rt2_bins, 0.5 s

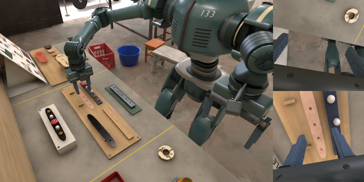R 472 -285 65, -1 -1 -100, -100 1 1, 48. L 329 314 253, 0 0 -100, 0 -100 0, 110. Base. Camera 692 412 617, -47 -61 -64, -79 61 0

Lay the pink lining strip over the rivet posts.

0 130 124 122 128 128 128 143 128 128 128 128 128 128 0 128 128 128
